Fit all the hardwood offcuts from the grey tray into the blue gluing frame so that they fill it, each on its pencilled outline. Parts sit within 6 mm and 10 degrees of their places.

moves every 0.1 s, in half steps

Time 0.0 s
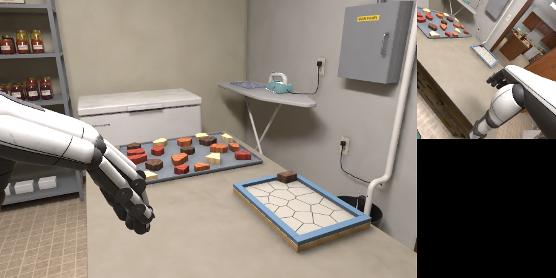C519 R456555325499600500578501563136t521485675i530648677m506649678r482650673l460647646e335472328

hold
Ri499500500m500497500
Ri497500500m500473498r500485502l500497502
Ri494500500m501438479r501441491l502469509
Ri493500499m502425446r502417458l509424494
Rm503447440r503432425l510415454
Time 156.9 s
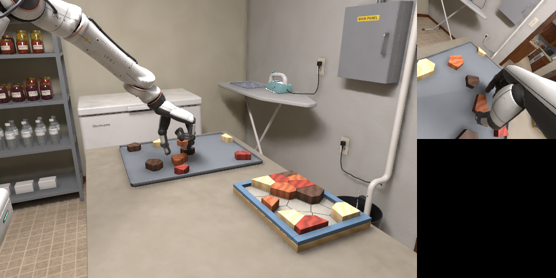C519 R469597512499600499587501548041t521523677i522609678m509562606r486557594l470555585e401478414

hold
hold
R500496496
hold
R501496497
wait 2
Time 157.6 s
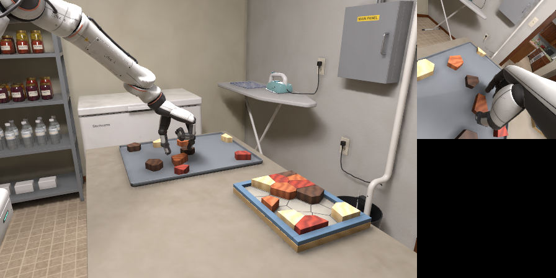C519 R469597512499600499588501548041t521523677i522609678m509562606r486557594l470555585e401478414

hold
R499502498
R499508498
R498514496
R498520496
R498520496
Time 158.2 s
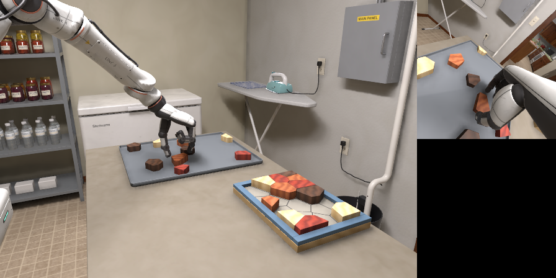C519 R469600512499600499588501548041t521523677i522609678m509562606r486557594l470555585e401479415

R499518498t500504500i500498500
R499508498t500506500i500496500
R499502498t500506500
Rt500505500i500496500
Rt500502500i500498500
Rt500505499i500495499m500500497r500501497l500500498
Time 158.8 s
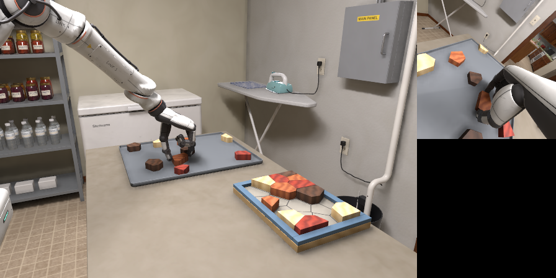C519 R469603512499600499588501548035t521528677i522607678m509562605r486557594l470555585e402481416

Rt501509499i501491499m500499495r500500496l501500496
Ri501492499r500500496
Rt501509498i501491499m500500495r500500496l501501496
Rm500500495r499500496l501501496
R499488498t501509499m500500496r499500496
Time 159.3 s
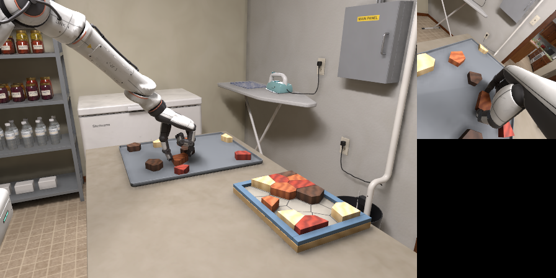C519 R469603512499600499588501548033t521529676i522606678m509561597r486557587l471556578e402481416

R499478498m500500496r500501496l500501497
R499466498t500509499m500500496r500501496l500501497
R503460496499498498500m500500496r500501496l500501497
R518458495500494500500m500501496r499501497l500501497
R536458491500488500500
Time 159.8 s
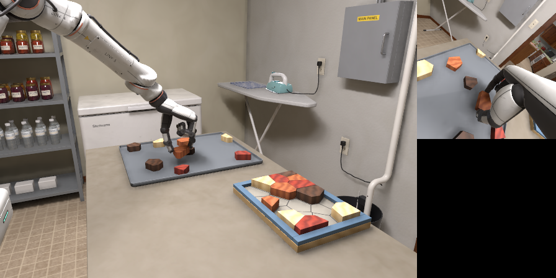C519 R471595512500600499587500550033t521529677i522606678m509561591r486558581l470558574e401478413

R560464485500480500500m500502498r500502498l500501498
R574472482500472500500
R577482478501472502500
R572488474503472501500r499502499
R569492471504474500500
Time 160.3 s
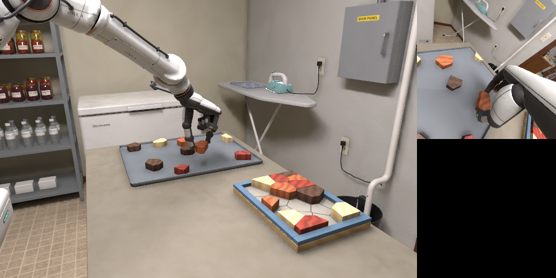C519 R491589507500600498571501571034t521529677i522606678m509563589r486561579l469559572e411479408

R563494470504474498500
R560498467502474499500
R559496463503472501500
R558498456503472501500
R562498450503470501500
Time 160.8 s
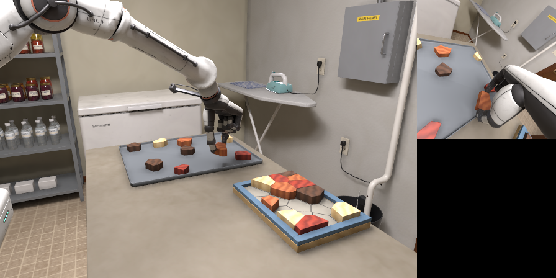C519 R506589499500600499552500585034t521529677i522606678m509563589r486561579l469559572e422484403

R558498440501466502500
R558498431501464502500
R553498423501462502500
R548500414501462502500
R540500407501462502500
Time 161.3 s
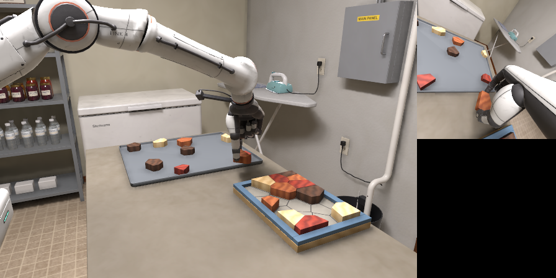C519 R522589478501600500516500599034t521529677i522606678m509563589r486561579l469559572e435493395

R534502404501462502500
R527504396499462503500
R521508393499462503500
R512508402499468503500
R505510415497474504500
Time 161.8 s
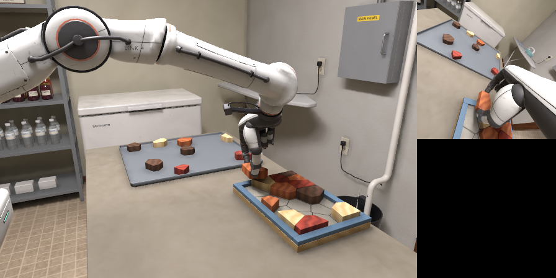C519 R528590452501600501483499598034t521529677i522606678m509563589r486561579l469559572e444500384

R501508436496480505500
R497506458496486505500
R496504477
hold
R496500497498500501500
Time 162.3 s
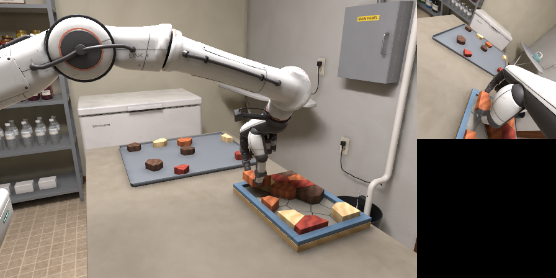C519 R528592444499600500474500597034t521529677i522606678m509563589r486561579l469559572e447503381

hold
hold
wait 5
R496498497
R496498500
R497498499
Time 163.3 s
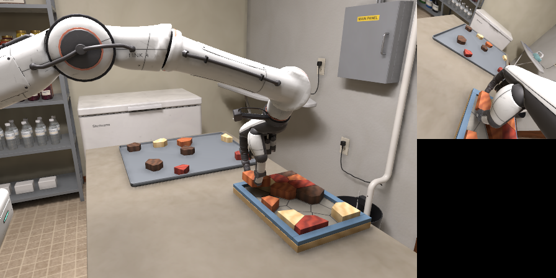C519 R528592444499600500474500597034t521529677i522606678m509563589r486561579l469559572e447503381

hold
hold
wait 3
R497502499
R497504499502500499500
R497508499
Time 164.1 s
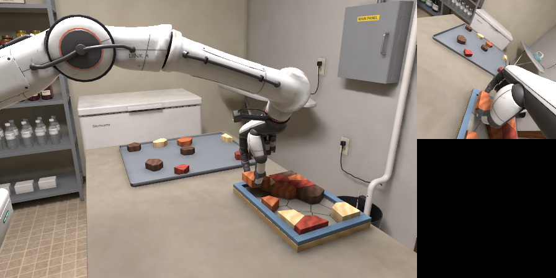C519 R528593445499600500474500597034t521529677i522606678m509563589r486561579l469559572e447503381

R498508496
R498512496
R499514498
R497514499
R497512499
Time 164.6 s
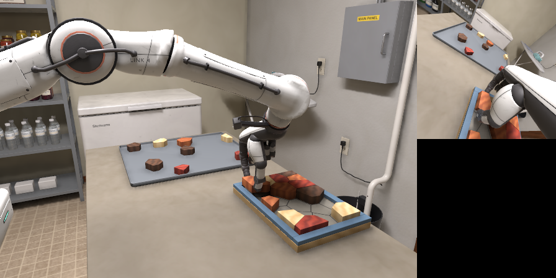C519 R528596444499600500474499597034t521529677i522606678m509563589r486561579l469559572e447504381

R497510499
R497508499
R497504499
R497500499
hold
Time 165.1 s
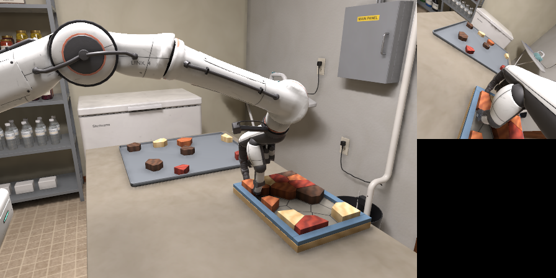C519 R528599445499600500474499597034t521529677i522606678m509563589r486561579l469559572e448505381

hold
Rt501505500i500496500
Rt500501500i500500501
Rt500499500i500501500
Rt500498500i500501500
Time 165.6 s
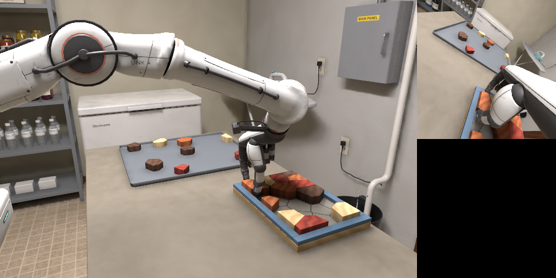C519 R528599445499600500474499597037t521528677i522608678m509563589r486561579l469559572e448505381

Rt500498500i500502499
hold
Ri500501500
Rt500498500i500499500m500499507r500498506l501498505
Rm500498510r500498505l500498504
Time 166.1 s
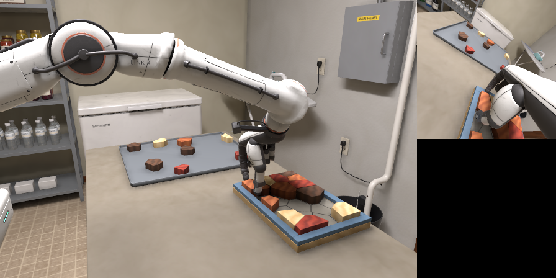C519 R528599445499600500474499597039t521526677i522609678m509562594r486559583l469558575e448505381

Ri500499500m500498511r500497510l501498508
Rm500500508r500499506l501499504
Rm500501505r500500505
Rm500501503r500500503l500500502
R497496499m500500502r500500503
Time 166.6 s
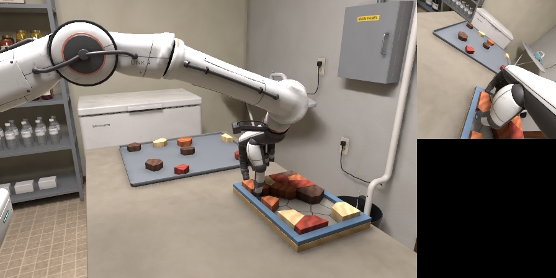C519 R528599445499600500474499597039t521525677i522608678m509562605r486558591l469556581e448505381

R497488499r500500503l500500502
R499480498r500499502l501500502
R499474498l501500502
R491476505500498500500t500507500i500495500l501499502
R478478514500492500500t500512500i500490500
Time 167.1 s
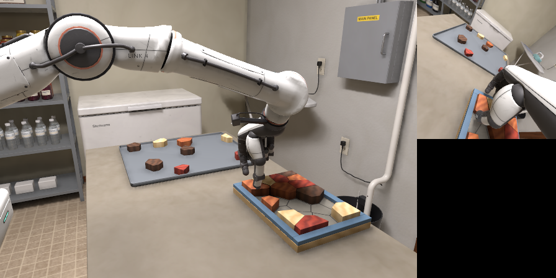C519 R527594446500600501473499596034t521529677i522605678m509562605r486557594l470555584e447503381

R461484528500486500500t500506500i500489500
R447488541500480500500t500505500i500496500
R434492550498476501500t500500499
R423494559498472501500t501505499i500498499m500500499r500501499l500501499
R420494562500470500500t500502500i499499500m500500501r500501500l500501500
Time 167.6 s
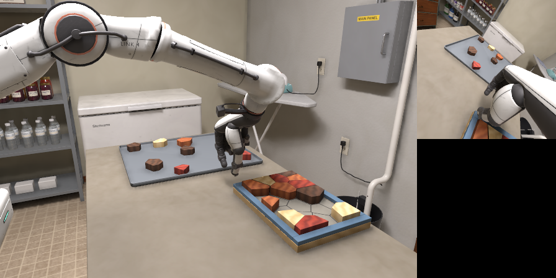C519 R513591457500600500456500590023t521536676i522598678m509562605r486557594l470555584e442498388

R417496562500468500500t500501500m500501500
R418500563500468500500t500503500i500496500m500500498r500500498l501500499
R422504561499470503500t500500501i500499500m499500500r500499500l501499500
R417508562499470503500t500501500i500498500m500500501
R420510562501470502500t500498500r500500501l500500501
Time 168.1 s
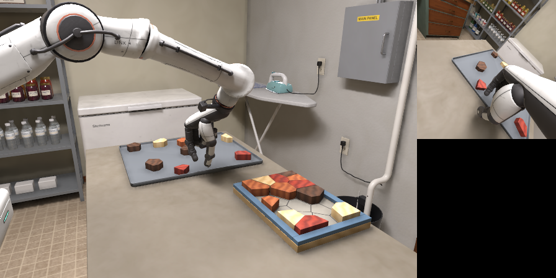C519 R491593474500600500432501573020t522538677i522597678m509561605r486557594l470555584e435497399

R424512558501472502500t500499500
R436516549501476502500
R451516536500482500500
R467510523500488500500
R481504511501492502500
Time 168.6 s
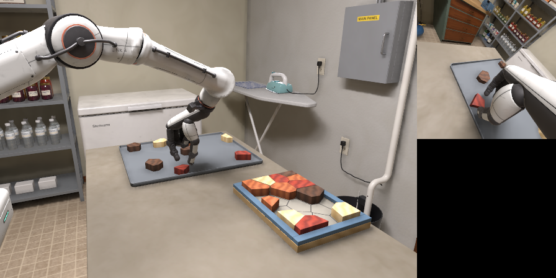C519 R475597487501600499418501557021t521537677i522596678m509562605r486557594l470556584e431501408

R492502502
hold
hold
hold
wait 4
R498500496
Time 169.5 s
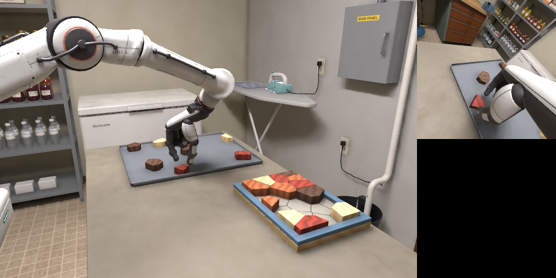C519 R475597487500600500417500556021t521537677i522596678m509562605r486557594l470556584e431502408

R498506496
R499514498
R499520498
R499520498
R499518498t500503500i500498500
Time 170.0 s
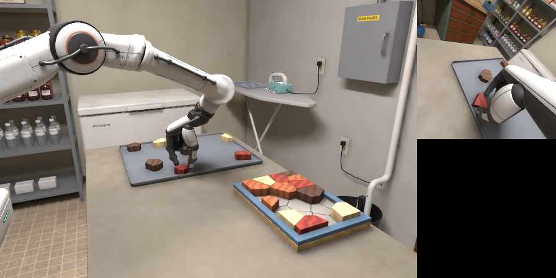C519 R475602487500600500417500556021t521537677i522596678m509562605r486557594l470556584e431504409

R501510497t500506500i500496500
R500502496i500496500
R498498496t500505500i500495500
Rt500501499i500498499
R499498498t500504499i500496499m500500497r500500497l500500498
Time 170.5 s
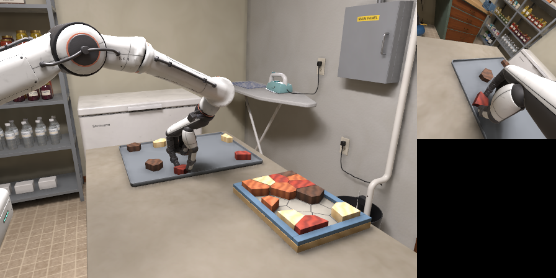C519 R475603487500600500417500556015t521541677i522593678m509562605r486557594l470556584e431504409

Rm500499495r500500496l501500496
Rt500506499i500496499m500500495r500500496
Ri500495499m500500495r500500496l501501496
R499496498m500500496r500500496l500501497
R499488498m500500496r500501496l500501497
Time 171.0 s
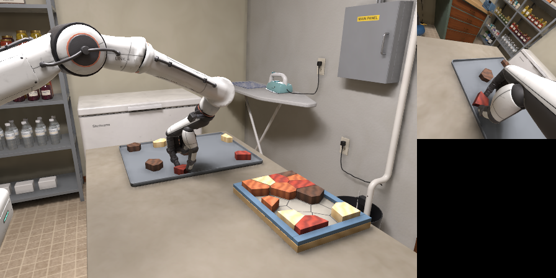C519 R475603487500600500417500556014t521542677i521593678m509562597r486557587l470557578e431504409

R498478496i501495499m500501496r500501497l500501497
R498468496r500501497
R500462496500502500500t501506499m500501498r499502498l500501498
R505458493500508500500i501494499m500500498r499502498
R511456487500514500500
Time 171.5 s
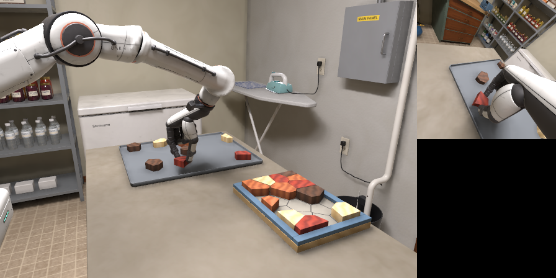C519 R476594487500600500420500559014t522542677i522593678m509563593r486559583l469558575e430500407

R516464480501522502500
R522472474501528502500t500506498r500501499l501500499
R528482468500534500500m500501499r500501498
R532488466500536500500
R534492466500538500500
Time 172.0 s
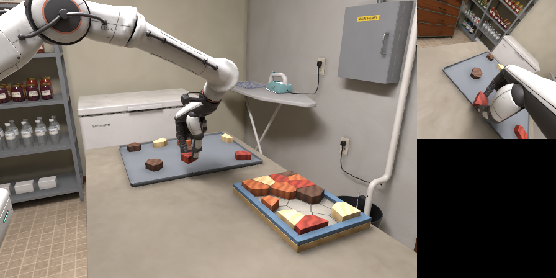C519 R483589480499600499440500580015t521542676i522593678m510564592r486560581l470558574e429489400

R532496466502538499500
R531498465501538497500
R531498465501540497500
R534496466501538497500
R532496466502538499500
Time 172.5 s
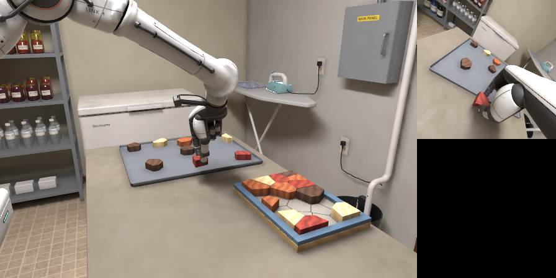C519 R491589472499600500470500595015t521542676i522593678m510564591r486560581l470558574e427480391

R532496466502538499500
R531498465501538497500
R532496466499538498500
R534498466499540498500
R532498466501538497500
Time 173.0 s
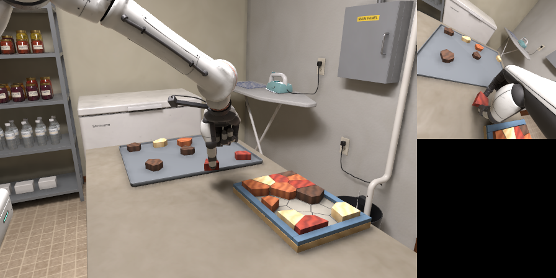C519 R501589462499600500511500599015t521542676i522593678m510564591r486560581l470558574e425474385

R532498466501538497500
R532496466499538498500
R532496466499538498500
R530496467498536496500
R532498466498538496500
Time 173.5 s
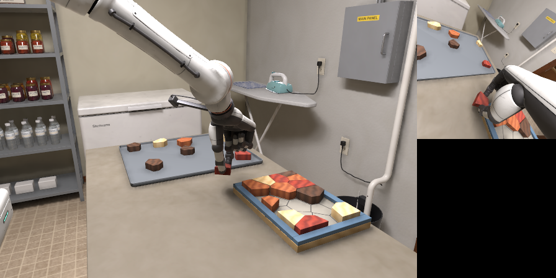C519 R510589453499600500546500589015t521542676i522593678m510564591r486560581l470558574e422470381

R533498468499538498500
R533498468499538498500
R530498467499538498500
R530498467499538498500
R531496469498536496500
